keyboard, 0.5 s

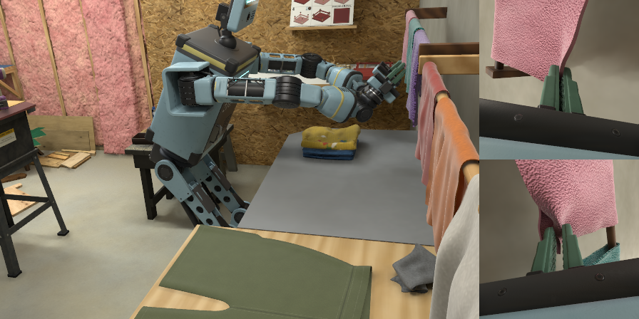R 558 351 1631, 73 -68 6, -68 -71 20, 10. L 626 363 1812, 58 -68 -45, 68 71 -19, 3. Base. Camera 1512, -3 38 93, 100 7 0

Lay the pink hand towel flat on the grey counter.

R> x10 L> x3
